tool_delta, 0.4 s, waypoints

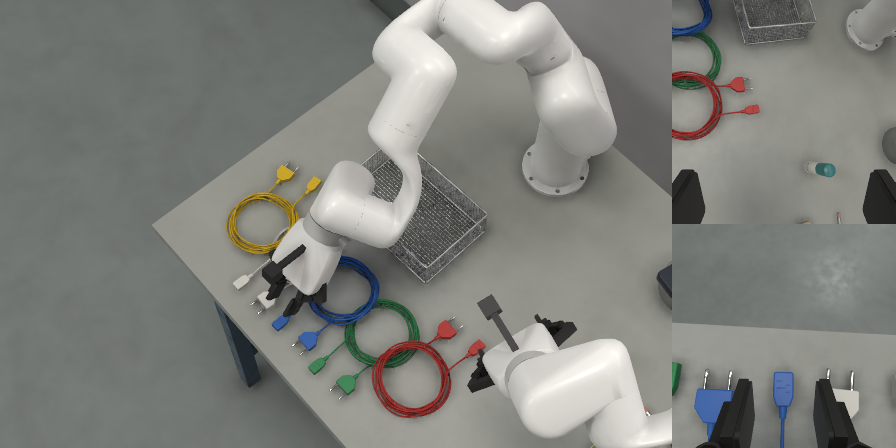R -160 1793 787, -47 76 -45, -69 0 72, 36. L 198 1544 598, -4 77 63, 86 -30 42, 89. Camera 1880, -4 89 46, 100 4 0

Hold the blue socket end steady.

R483501550500500500500 L500500500
